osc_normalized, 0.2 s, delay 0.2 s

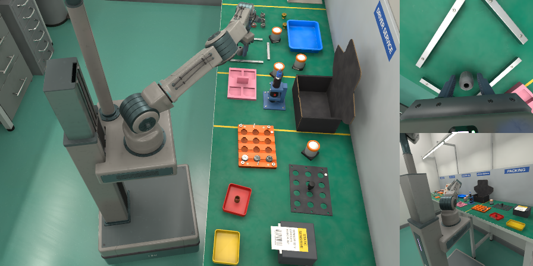R 542 479 19, 0 0 -100, 54 -84 0, 50. Base. Camera 151 -828 1229, 9 57 -82, 99 -14 0

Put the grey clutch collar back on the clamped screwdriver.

[-0.001, -0.001, 0.005, 0.000, 0.000, 0.000, 1.00, 0.000, 0.000, 0.000]
